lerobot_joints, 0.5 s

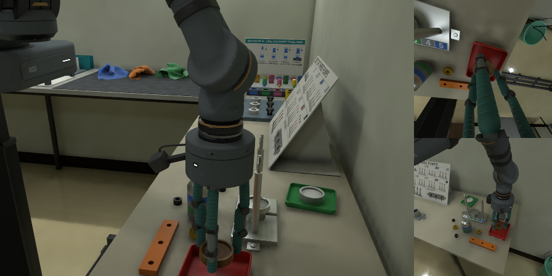R joints 28 -6 65 84 -9 37 -89, 593 -230 57, -1 0 -100, 84 -54 -1, 54. Torso joints 864. Base. Camera 658 -694 429, -17 92 -36, 98 18 1
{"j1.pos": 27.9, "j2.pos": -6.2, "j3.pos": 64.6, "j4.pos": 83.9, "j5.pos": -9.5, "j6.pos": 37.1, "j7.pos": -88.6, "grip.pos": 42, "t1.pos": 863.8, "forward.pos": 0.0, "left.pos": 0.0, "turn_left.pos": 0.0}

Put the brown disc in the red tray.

{"j1.pos": 27.8, "j2.pos": -6.2, "j3.pos": 66.9, "j4.pos": 82.9, "j5.pos": -9.1, "j6.pos": 35.4, "j7.pos": -88.4, "grip.pos": 38, "t1.pos": 863.8, "forward.pos": 0.0, "left.pos": -0.2, "turn_left.pos": 0.0}
